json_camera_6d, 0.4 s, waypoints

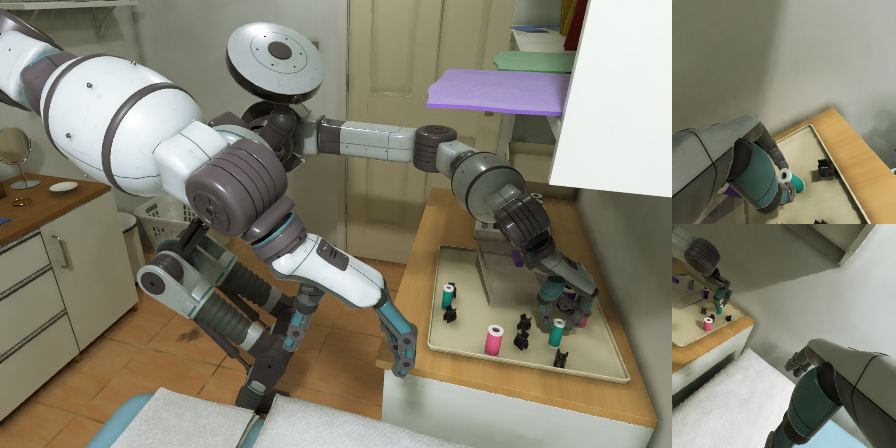R 12 159 592, 0 89 45, 98 9 -18, 119, tips 21 -14 152, 30 130 154, 6 130 155. L 481 209 980, 0 89 45, -99 -7 14, 8, tips 21 -36 153, 24 -75 154, 8 -54 89. Base. Camera 701, 0 -89 -45
{"right": {"position": [0.012, 0.159, 0.592], "rotation": [0.201, -0.445, 0.873, 0.980, 0.091, -0.179], "gripper": 0.119, "thumb": [0.021, -0.014, 0.152], "index": [0.030, 0.130, 0.154], "middle": [0.006, 0.130, 0.155]}, "left": {"position": [0.481, 0.209, 0.980], "rotation": [-0.154, 0.446, -0.882, -0.988, -0.074, 0.136], "gripper": 0.008, "thumb": [0.021, -0.036, 0.153], "index": [0.024, -0.075, 0.154], "middle": [0.008, -0.054, 0.089]}, "base": [0.000, 0.000, 0.000]}

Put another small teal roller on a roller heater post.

{"right": {"position": [0.012, 0.159, 0.592], "rotation": [0.201, -0.445, 0.873, 0.980, 0.091, -0.179], "gripper": 0.119, "thumb": [0.021, -0.014, 0.152], "index": [0.030, 0.130, 0.154], "middle": [0.006, 0.130, 0.155]}, "left": {"position": [0.483, 0.163, 0.970], "rotation": [-0.146, 0.445, -0.884, -0.989, -0.067, 0.130], "gripper": 0.000, "thumb": [0.023, -0.048, 0.149], "index": [0.026, -0.063, 0.150], "middle": [0.009, -0.054, 0.084]}, "base": [0.000, 0.000, 0.000]}
